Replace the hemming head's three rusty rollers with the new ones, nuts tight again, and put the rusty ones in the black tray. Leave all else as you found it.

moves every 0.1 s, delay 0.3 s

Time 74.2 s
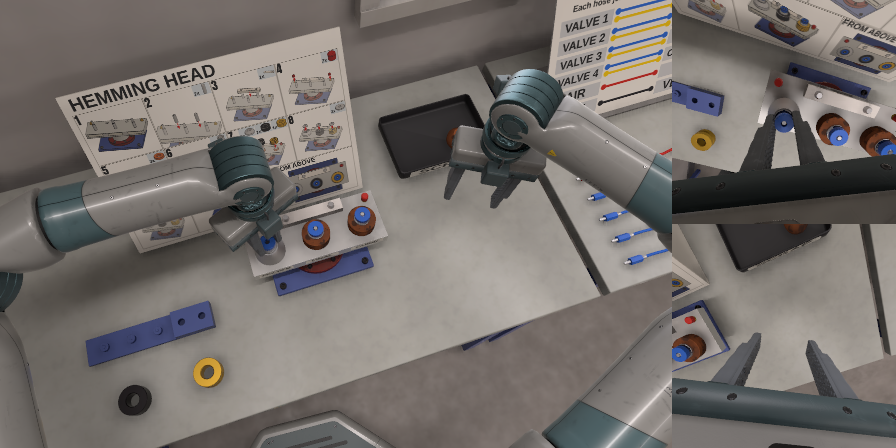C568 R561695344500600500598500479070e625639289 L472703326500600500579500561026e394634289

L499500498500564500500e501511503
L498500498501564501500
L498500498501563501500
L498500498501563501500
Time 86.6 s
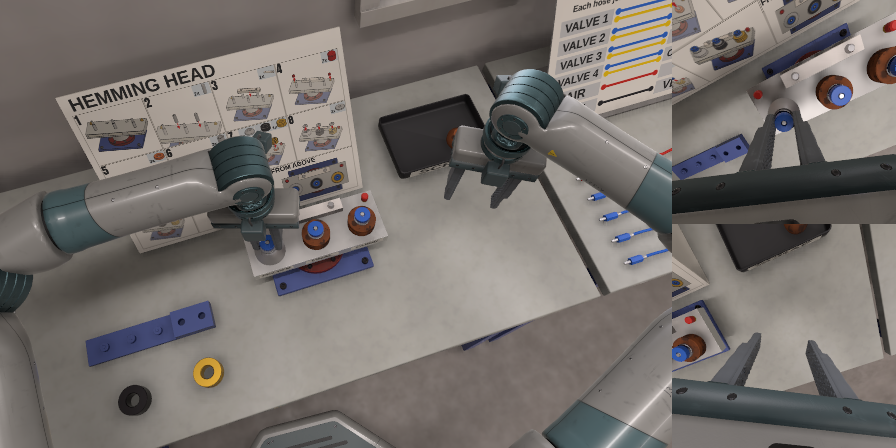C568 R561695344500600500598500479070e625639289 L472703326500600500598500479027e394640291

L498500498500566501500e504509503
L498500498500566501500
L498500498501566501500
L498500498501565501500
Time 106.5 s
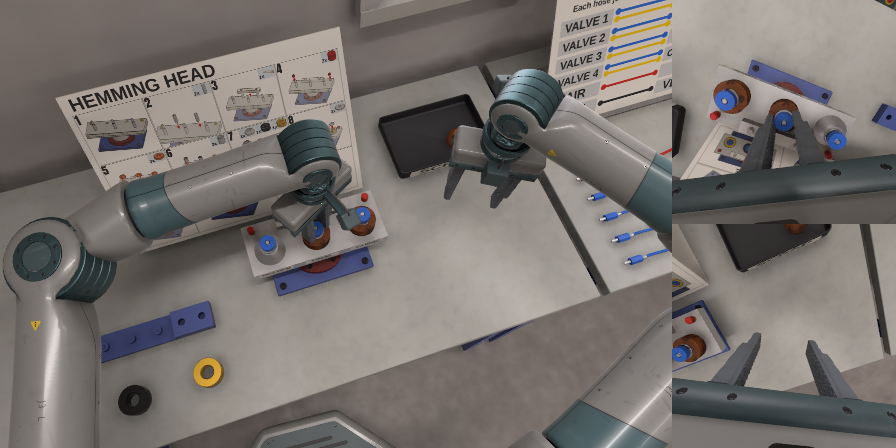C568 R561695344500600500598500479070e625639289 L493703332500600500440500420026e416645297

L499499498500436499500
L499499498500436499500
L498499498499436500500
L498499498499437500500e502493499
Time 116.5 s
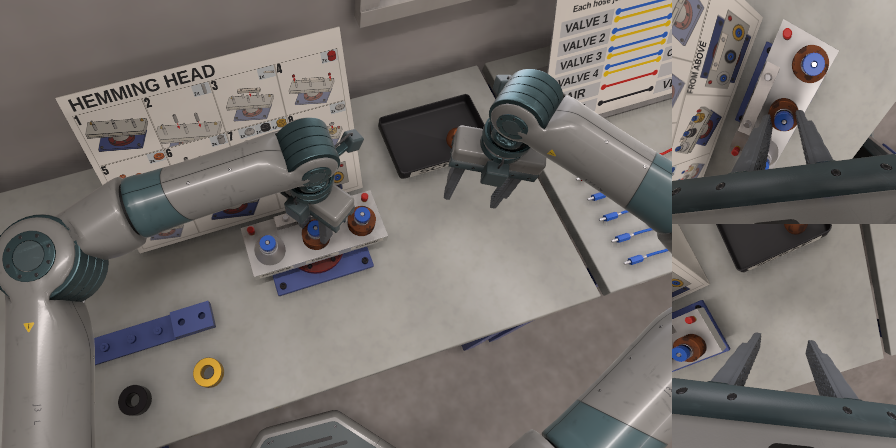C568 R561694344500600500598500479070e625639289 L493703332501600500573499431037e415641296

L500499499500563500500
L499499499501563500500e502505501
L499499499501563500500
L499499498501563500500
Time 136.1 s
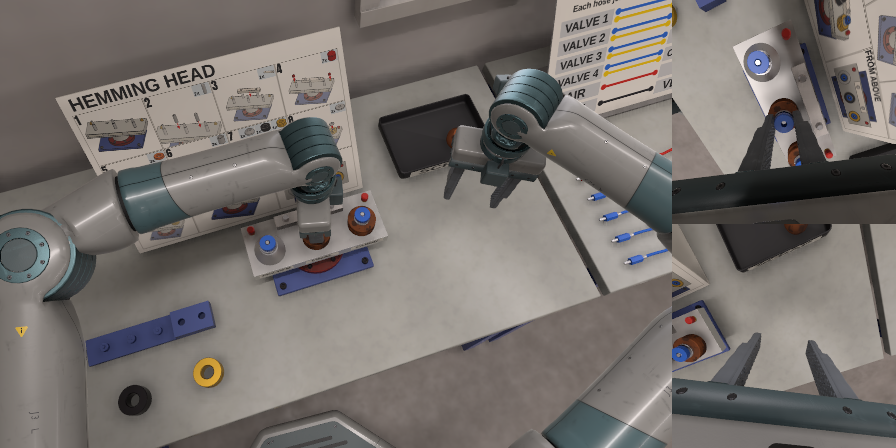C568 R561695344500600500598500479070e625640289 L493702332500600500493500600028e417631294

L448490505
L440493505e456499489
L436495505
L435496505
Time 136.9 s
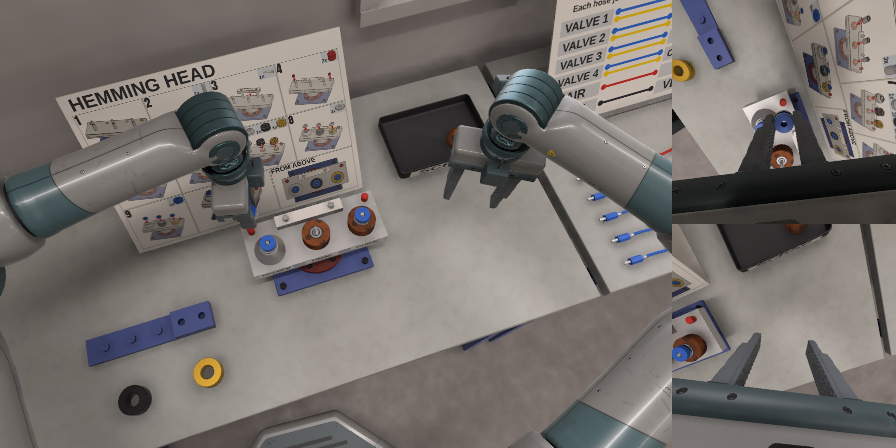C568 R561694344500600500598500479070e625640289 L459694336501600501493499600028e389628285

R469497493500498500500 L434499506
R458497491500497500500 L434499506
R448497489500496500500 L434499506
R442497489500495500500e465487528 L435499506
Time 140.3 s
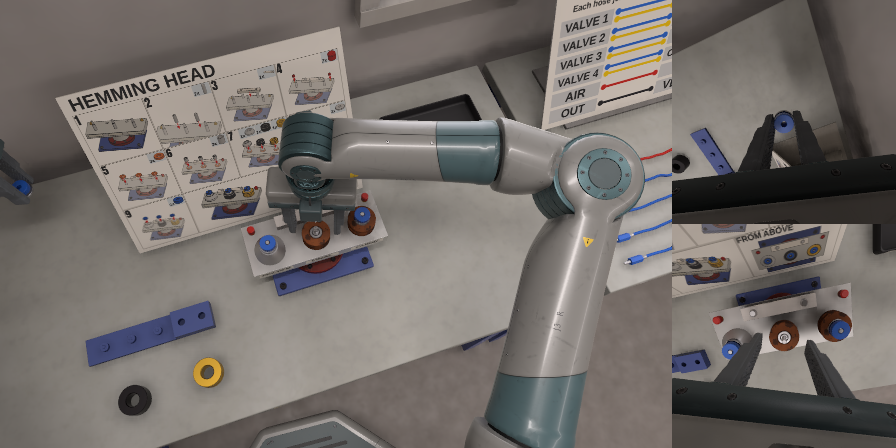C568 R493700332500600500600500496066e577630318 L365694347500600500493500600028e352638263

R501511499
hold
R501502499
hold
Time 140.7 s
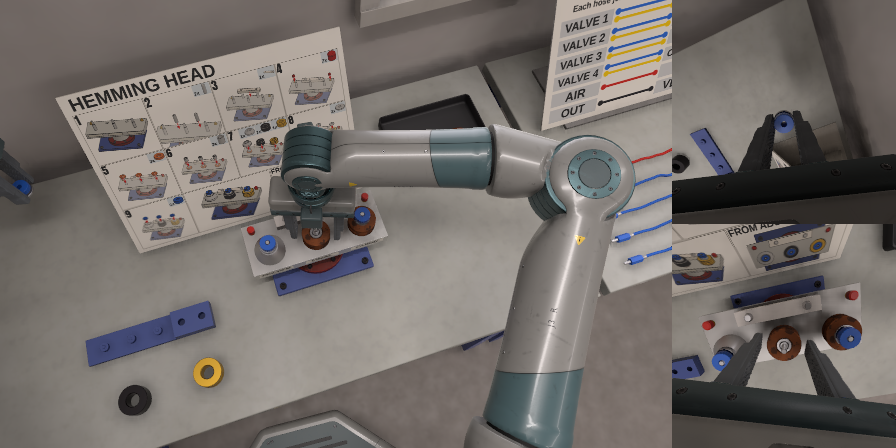C568 R493708332500600500600500496066e577633319 L365694347500600500493500600028e352638263

R500499499500500500479
hold
hold
hold
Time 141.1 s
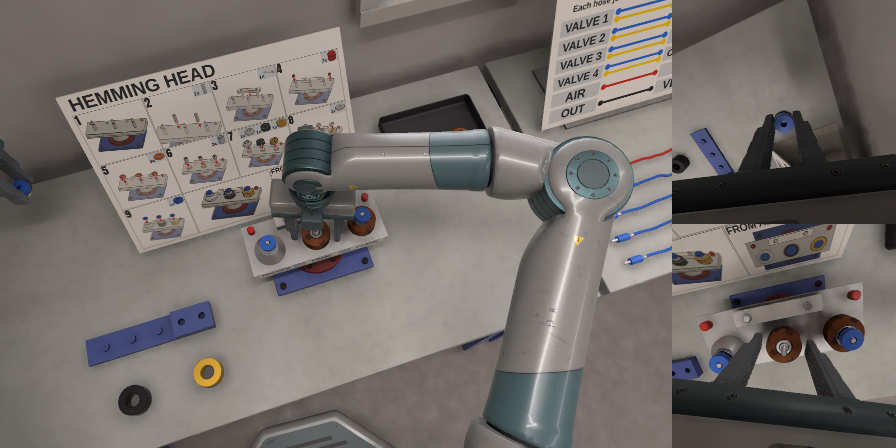C568 R493709332500600500600500496066e577634319 L365694347500600500493500600028e352638263

R501499499
hold
R501499499500500500490
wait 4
R501490499
R501480499
R500466499
R501459499
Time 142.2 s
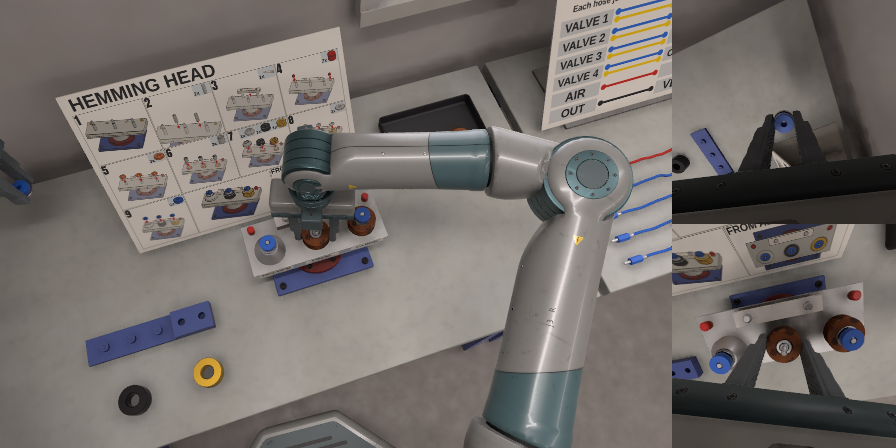C568 R493709332500600500600500496051e577634319 L365694347500600500493500600028e352638263

R504460504
R510467511501501500500
R521478525501502500500e510495495
R532489538500503500500e516501495
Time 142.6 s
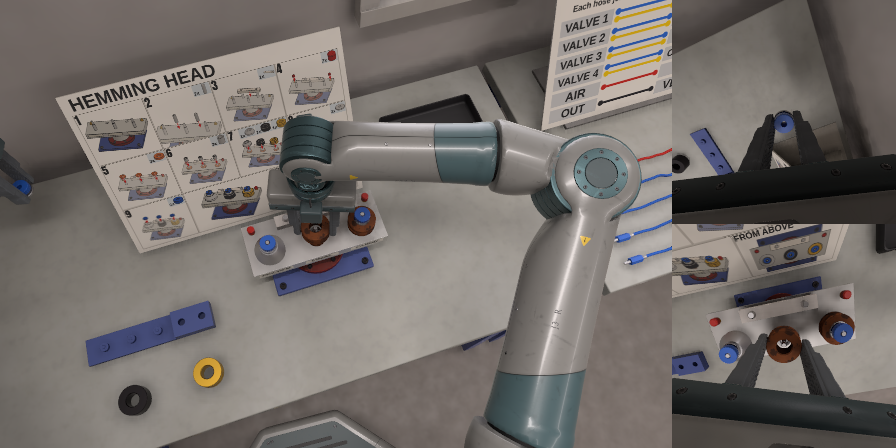C568 R493700332500600500600500496051e577630318 L365695347500600500493500600028e352638263

R540499548500503500500e518508496
R543505551500503500500e516513498
R544509552501503499500e514515499
R543512551501503499500e510516501
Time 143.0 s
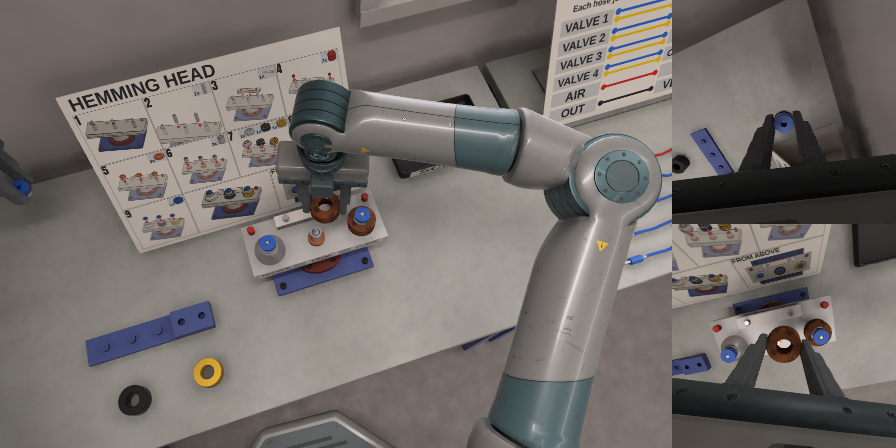C568 R499691340500600500600500494051e581627316 L365694347500600500493500600028e352638263

R543515551501503500500e507516502
R542517551501504500500e503516503
R542519551501504500500
R541520551501504499500
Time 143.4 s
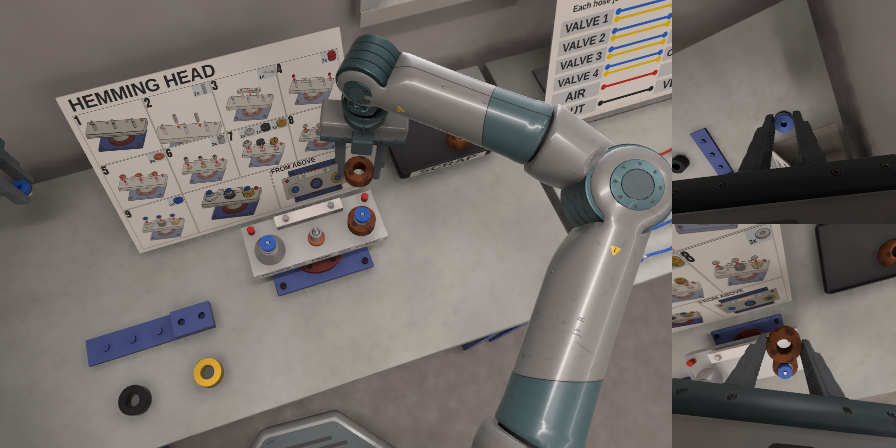C568 R516695361500600499600500490051e588633315 L365694347500600500493500600028e352637263

R541522550501503499500
R540523550502503499500
R540526549502503500500 L500499498
R539528547502503500500
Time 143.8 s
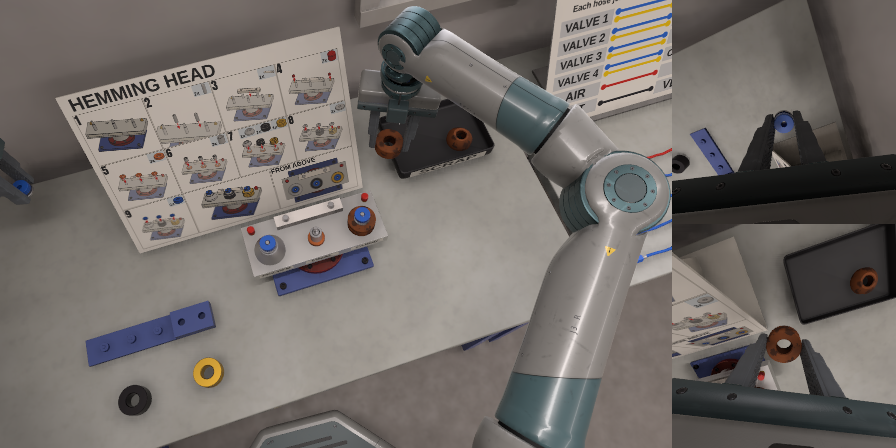C568 R529702377500600499599500486051e588638316 L365694347500600500493500600028e352638263

R536531544501503499500
R532532539501503499500
R522530528
R513524516502502499500
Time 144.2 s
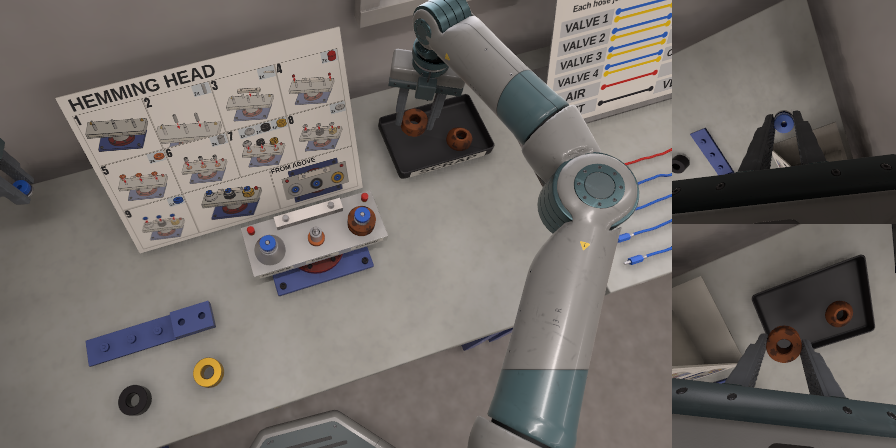C568 R544711395499600499598500482051e583645319 L365694347500600500493500600028e352638262

R506514506
hold
hold
R499498498
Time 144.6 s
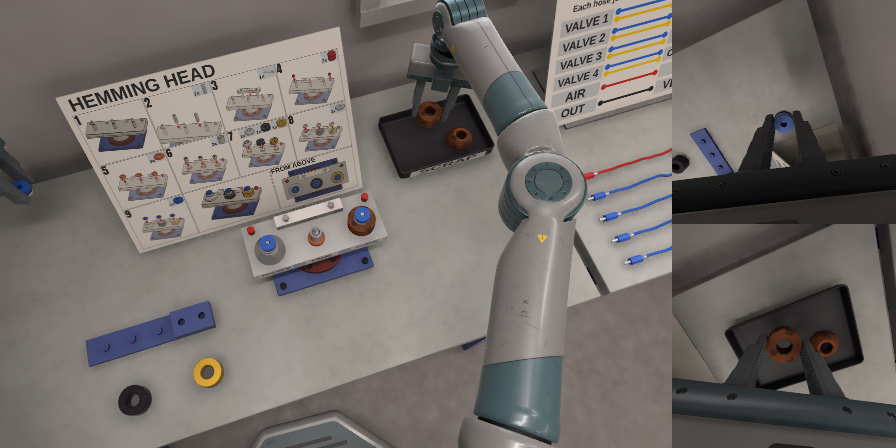C568 R553722407500600499598500479051e573653323 L365695347500600500493500600028e352638262

hold
R499499498
R499502498
R499507498
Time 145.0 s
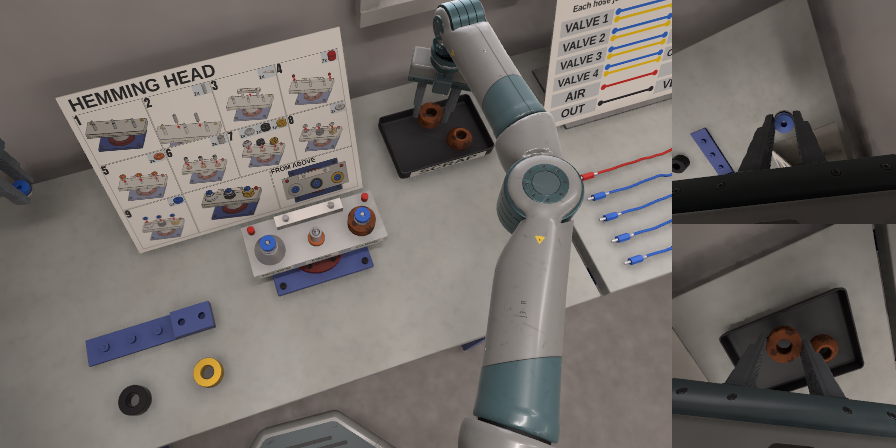C568 R554724408500600500598500479051e573654323 L365694347500600500493500600028e352638262

R498513498500500501500
R498518498
R498518497
R499514497
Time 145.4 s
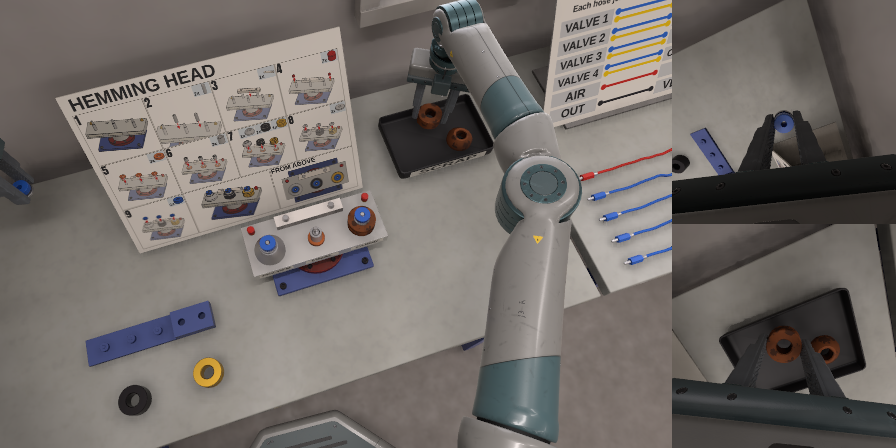C568 R553726408500600500598500479051e573655324 L365694347500600500493500600028e352638262

R500507497
R500503497
hold
R500501498500500500514
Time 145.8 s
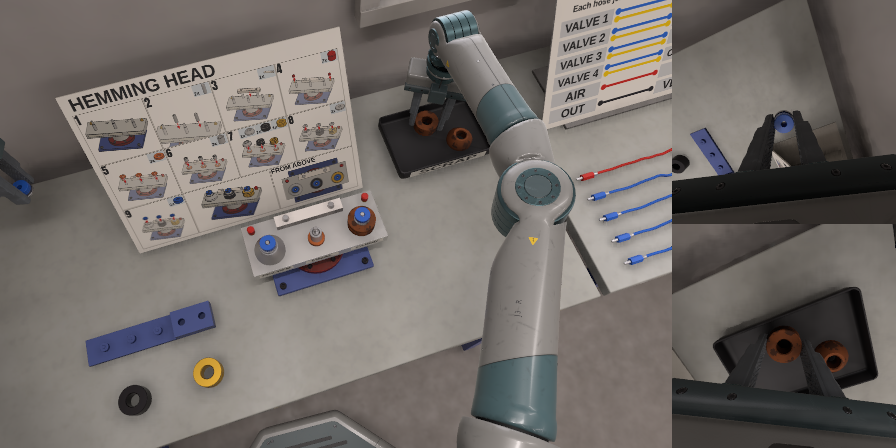C568 R553732408500600500598500479051e572658324 L365695347500600500493500600028e352638262

R500501498499500500510
hold
R500499498500500500500
hold
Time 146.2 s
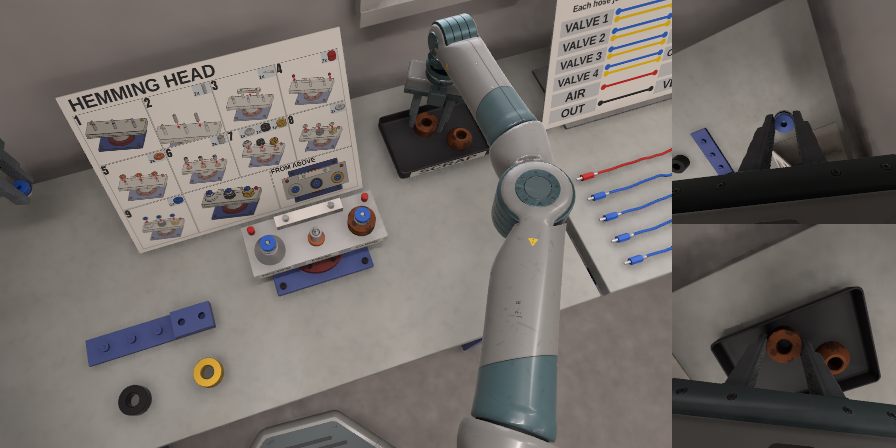C568 R553733408500600500598500479051e572659324 L365694347500600500493500600028e352638262

hold
hold
hold
hold
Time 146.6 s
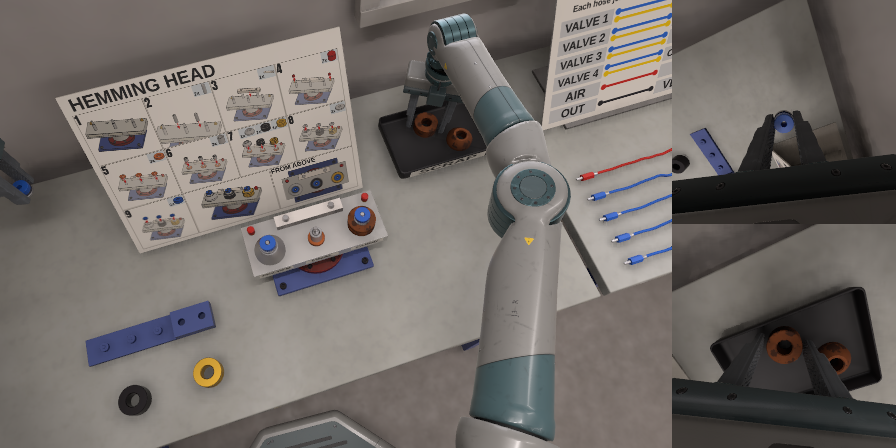C568 R553734408500600500598500479061e572659324 L365695347500600500493500600028e352638262

hold
R499499497
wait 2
R500498497
hold
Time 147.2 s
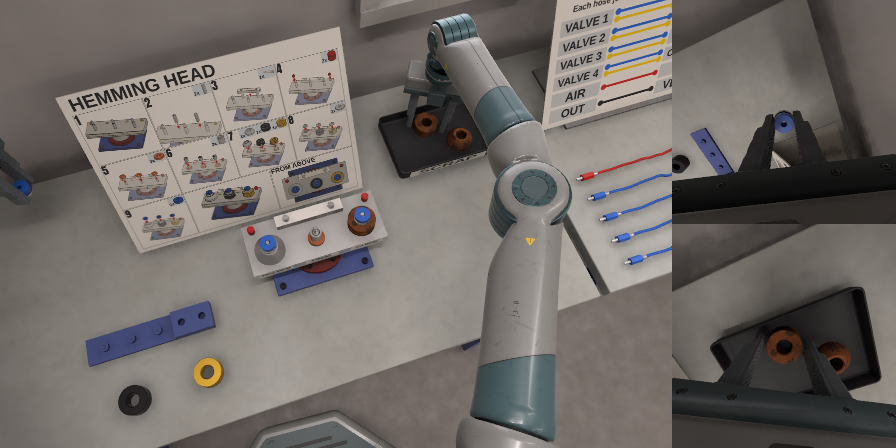C568 R553734408500600500598500479061e572659324 L365694347500600500493500600028e352638262

hold
R500499498
R500495498
R500487498
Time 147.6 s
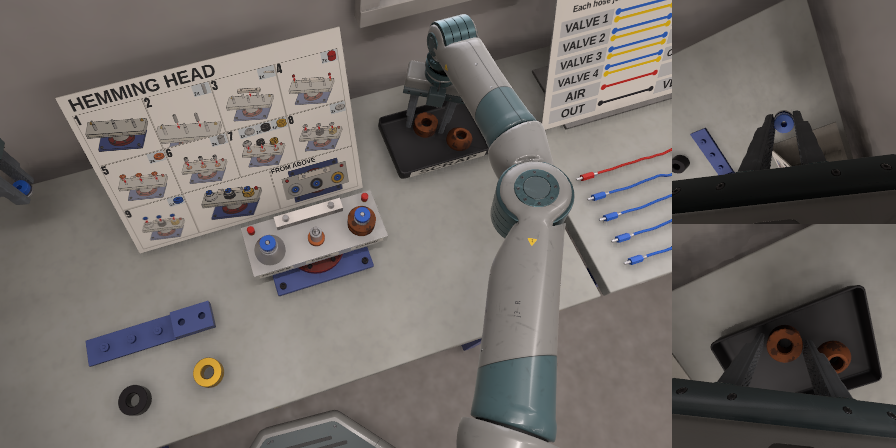C568 R553734407500600500598500479061e572659324 L365694347500600500493500600028e352638262

R498473496
R495460492
R487453484500499500500
R477452474e514470493
R468457465500498500511
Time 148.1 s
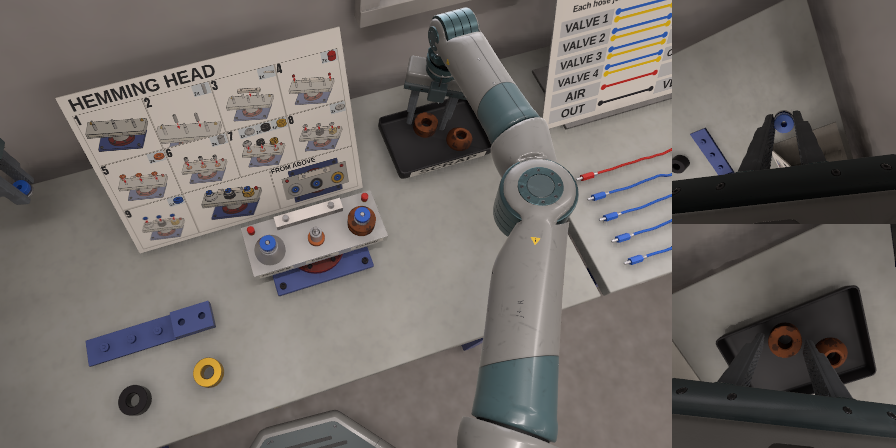C568 R552728407500600500598500479061e573657324 L365695347500600500493500600028e352638262

R462463459
R459469455500498500500
R457474453
R456477452499499500500
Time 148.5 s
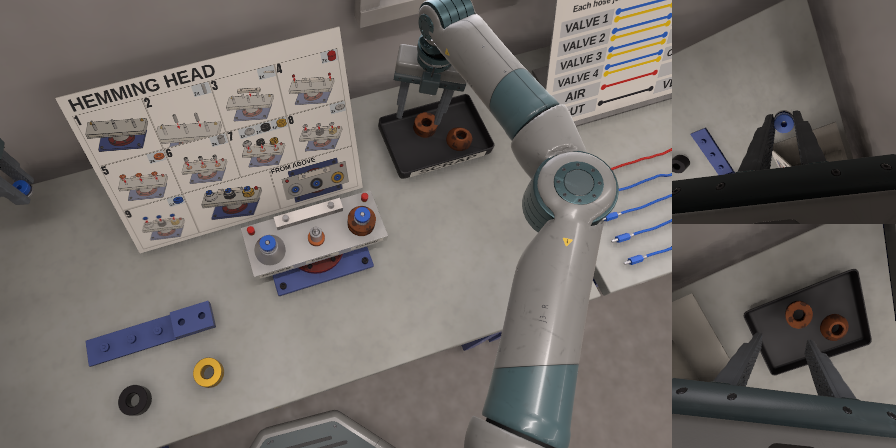C568 R544712398500600501598500481072e580646321 L365694347500600500493500600028e352638262

R455480452499499501500
R454482452499498501500e493486500
R454484451e489486501
R454486451499498500500e485487502 Le503498503
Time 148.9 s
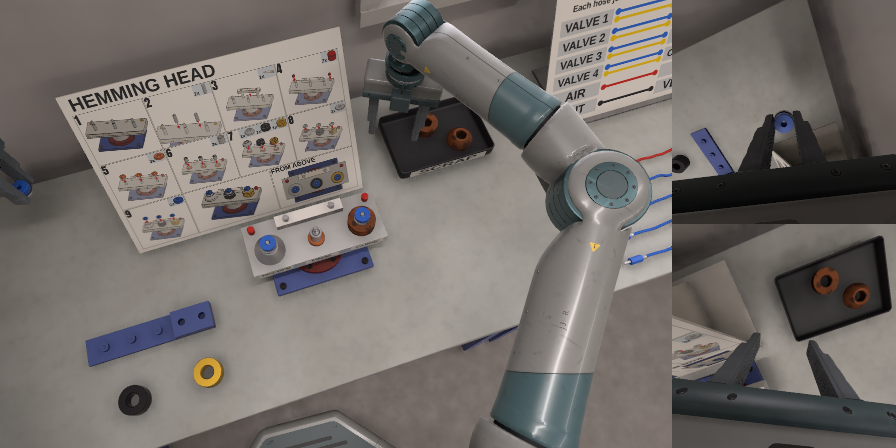C568 R528703382501600501598499482072e585640317 L365694347500600500493500600028e352638263

R453488451e481489504
R453489451e479490505
R453491450499498501500e477490505
R453492450e474490505
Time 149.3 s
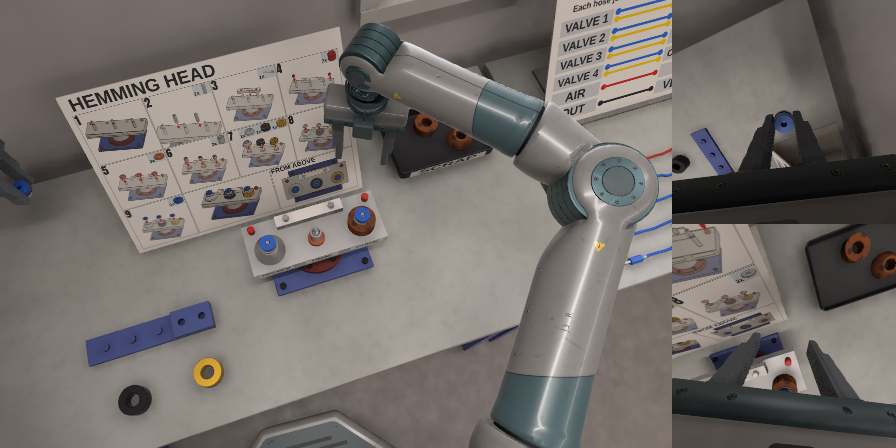C568 R512698365501600501599500484072e584634317 L365695347500600500493500600028e352637263

R453493451499498501500e470491506
R453494451e467490506
R454495451499498500500e464489505
R454496450
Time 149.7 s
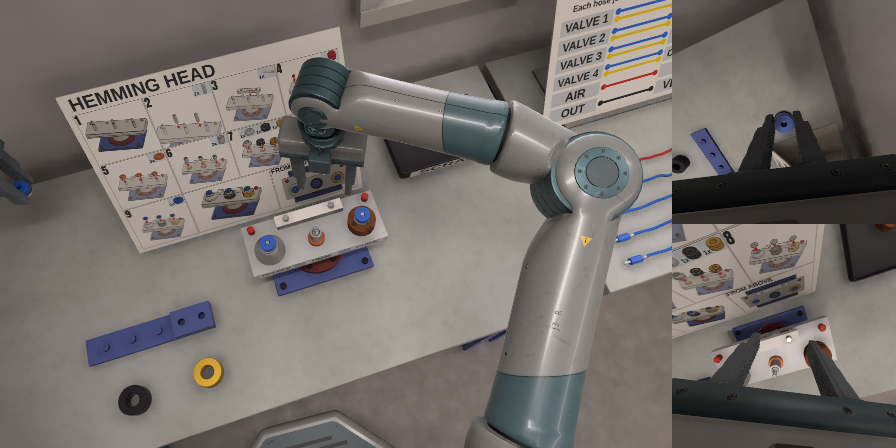C568 R493695346500600501599500486072e574628318 L365695347500600500493500600028e352637262

R454498450499498501500
R454499450
R455500451499499501500
R455502451499498500500e451493500
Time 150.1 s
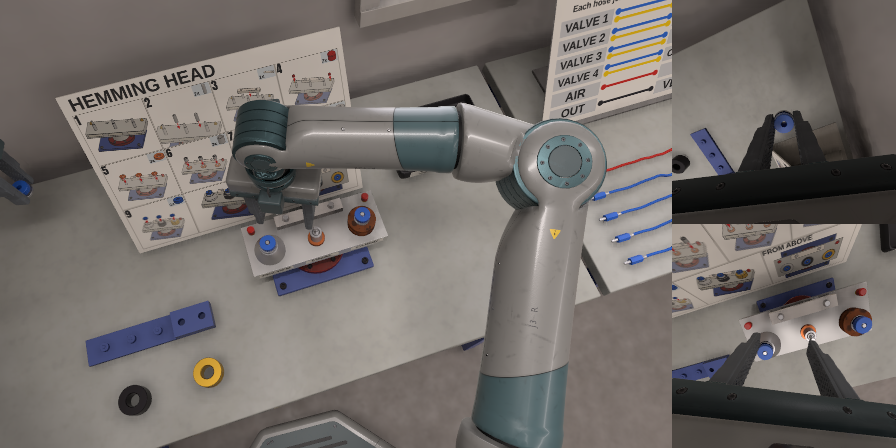C568 R478694331501600501599499488072e564625319 L365695347500600500493500600028e352637262

R455503451e449492497
R454504451
R454506451500499501500
R455508451500498501500
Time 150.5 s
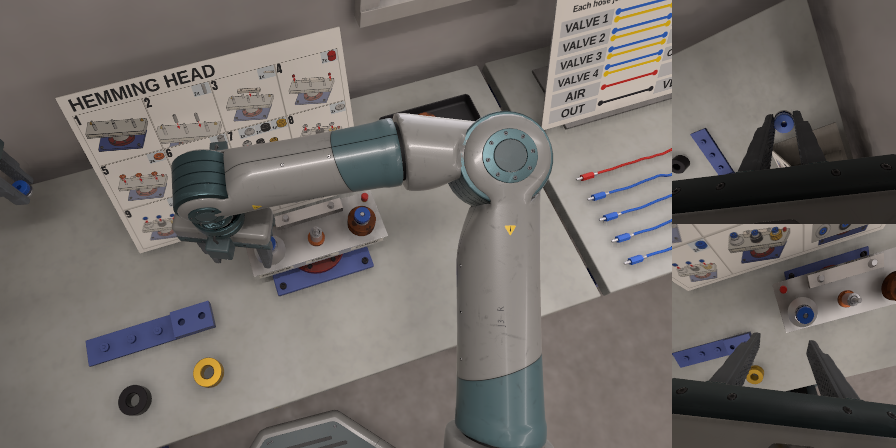C568 R462694314501600500599499490072e548622320 L365694347500600500493500600028e352637262

R456510451
R456512452499498501500e445502488
R456514453
R457518454500498501500
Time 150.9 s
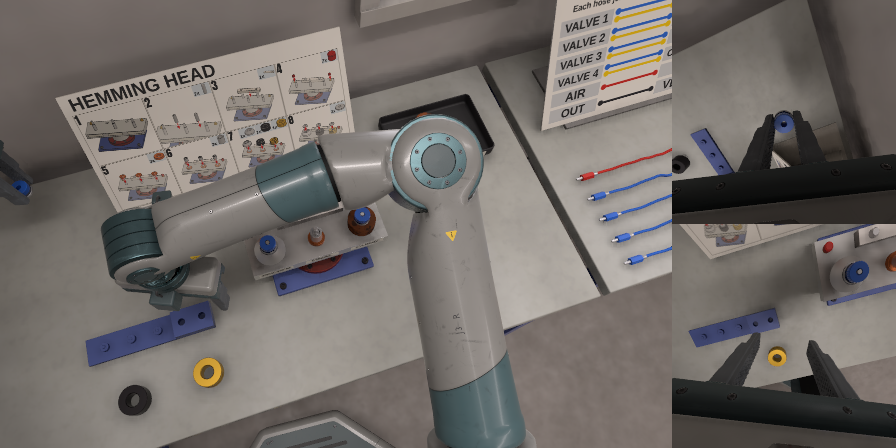C568 R445697296501600501600499491072e529620317 L365695347500600500493500600028e352637262

R458522454
R460527456500498501500
R462533458
R467539463
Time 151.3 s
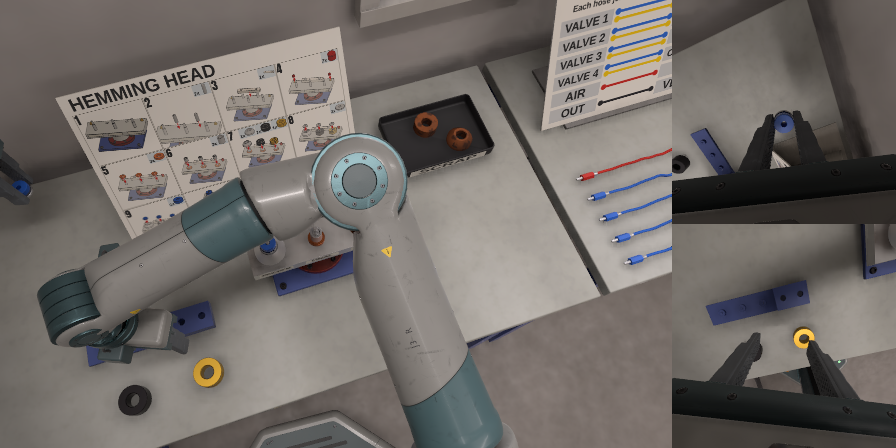C568 R429703280501600500600499493072e508620312 L365695347500600500493500600028e352637263

R474544471500499501500
R482543479
R491536489500499501500e483520494
R497523494500499501500e491513497
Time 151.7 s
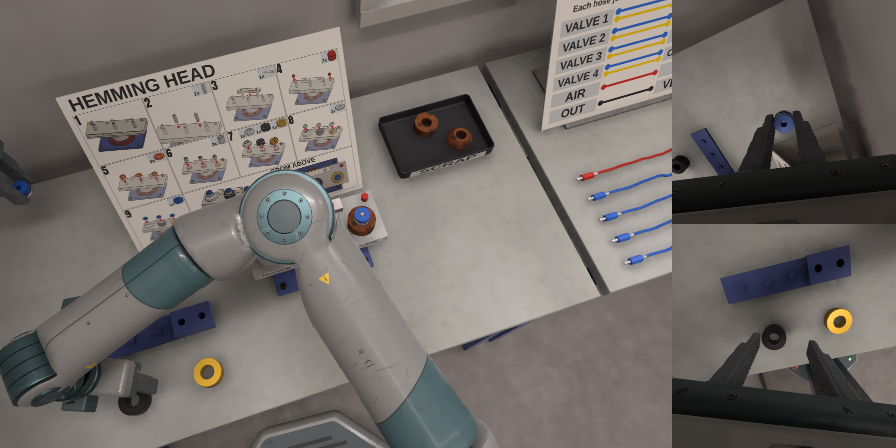C568 R415715266501600500600499495072e490627305 L365695347500600500493500600028e353637263

R500511498
hold
hold
hold
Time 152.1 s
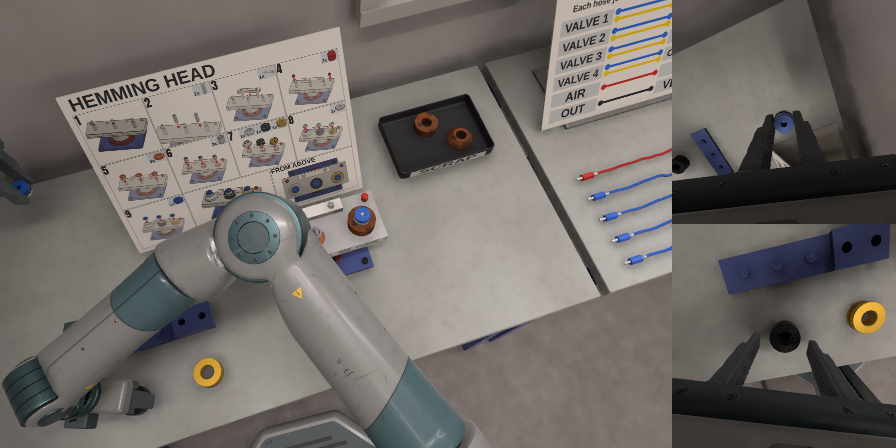C568 R411727262500600500600500496072e482634302 L365695347500600500493500600028e353637263

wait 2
R502499500
R503499500
hold
R502499500
hold
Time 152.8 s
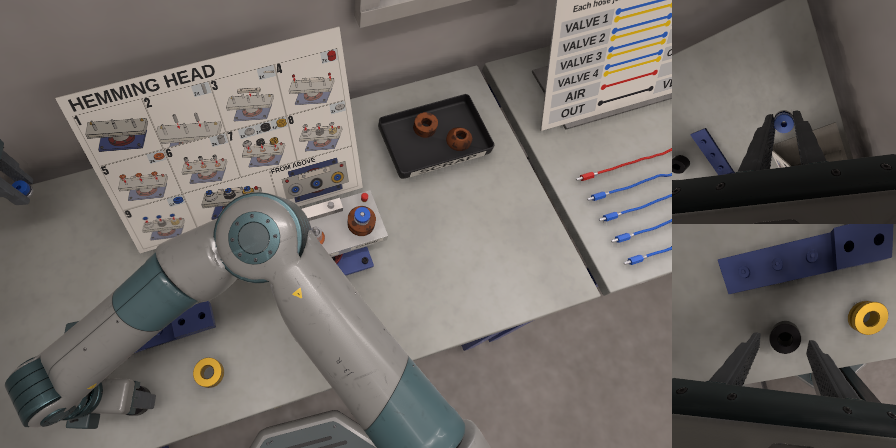C568 R411728262500600500600500496072e482635302 L365695347500600500493500600028e353637263

hold
R501505500
R501511500
R502516500
R502516499
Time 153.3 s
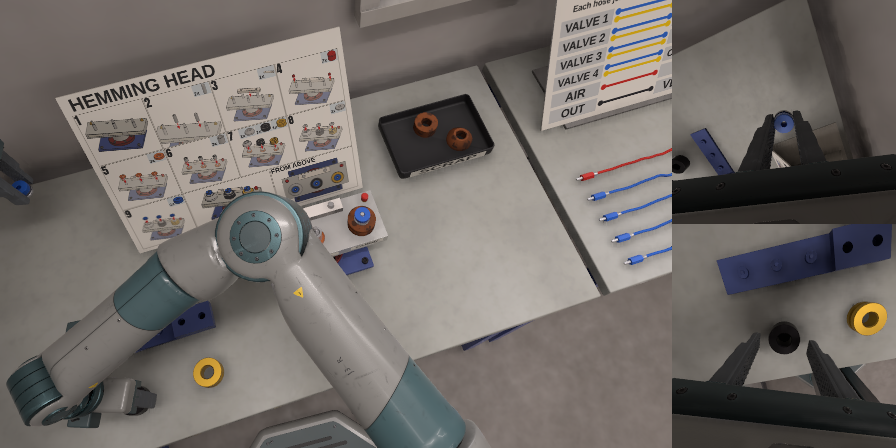C568 R412728262500600500600500496072e482635302 L365695347500600500493500600028e353637263

R502512499
R501506499
hold
hold
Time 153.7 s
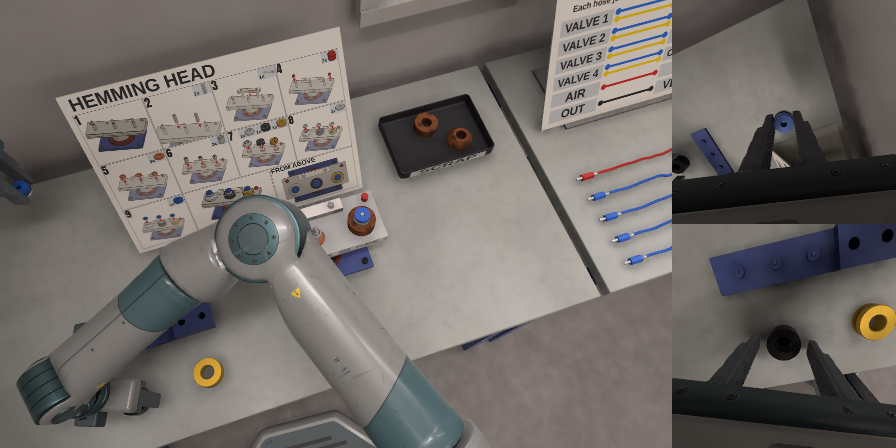C568 R412733262500600500600500496072e481638303 L365695347500600500493500600028e353637263

R501499499500500500472
hold
hold
hold
hold
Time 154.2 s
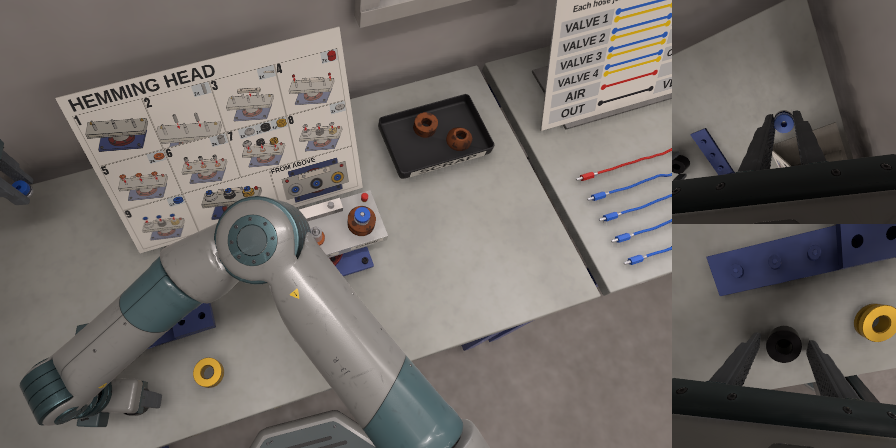C568 R412734262500600500600500496070e481639303 L365695347500600500493500600028e353637263

hold
R502491500500500500490
R503480501
R509464507
R517453513
R527448522
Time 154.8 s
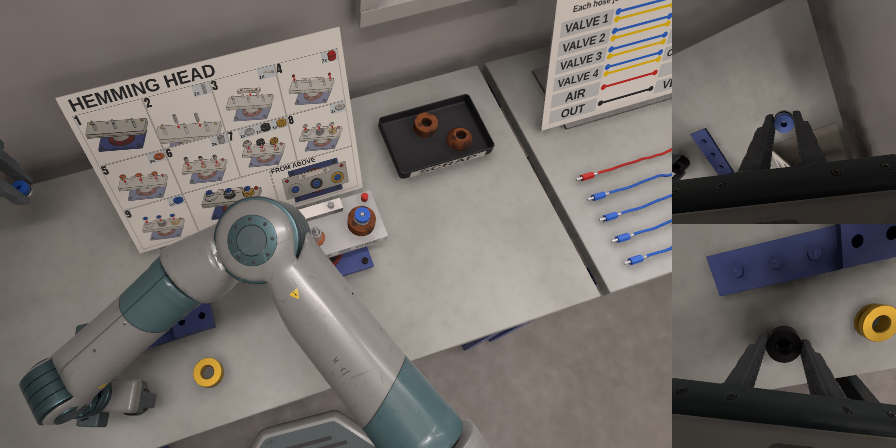C568 R412734262500600500600500496052e481639303 L365695347500600500493500600028e353637263

R535450528
R540454533e550474519
R543457535e553476518
R545460537e554480516
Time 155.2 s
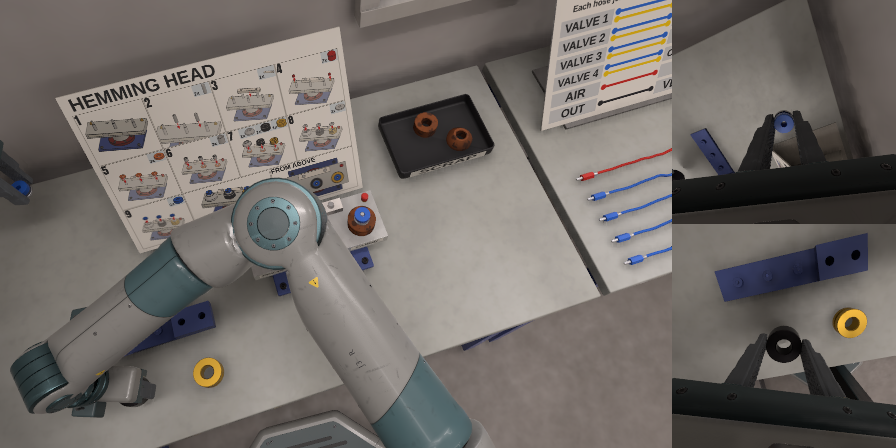C568 R417720267500600500600500496052e489630306 L365695347500600500493500600028e353637263

R546463537e557484515
R547466539e558487513
R548468540
R549470541
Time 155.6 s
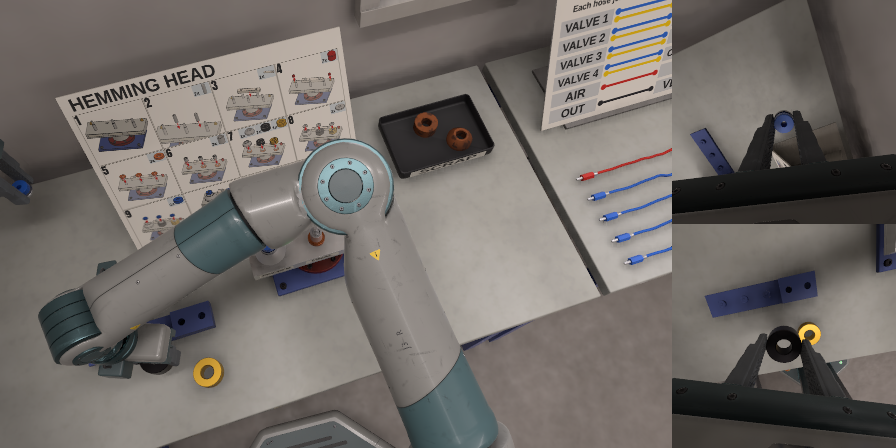C568 R431704279500600500600500496052e508621312 L365695347500600500493500600028e353637263

R550472541
R550475541
R551477542e556500503
R551480543e555502501
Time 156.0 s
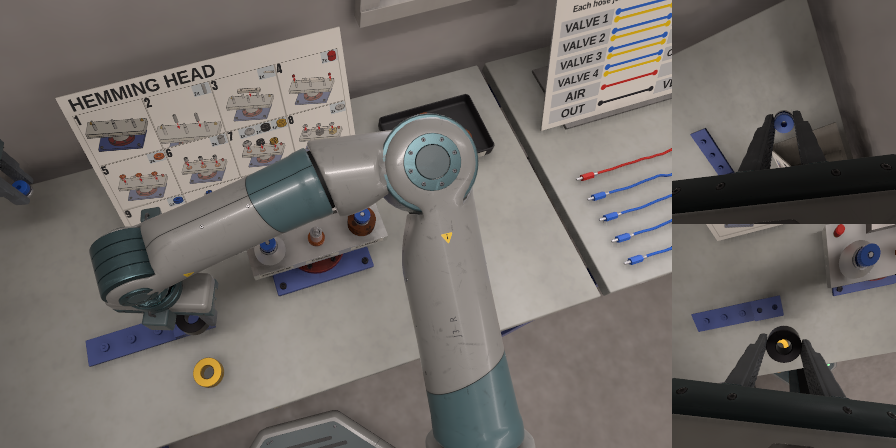C568 R448693293500600500600500496052e529617316 L365695347500600500493500600028e352637262

R552483544501500500500e554505499
R552490544e552510498
R553496544e549513498
R551507542e544518499
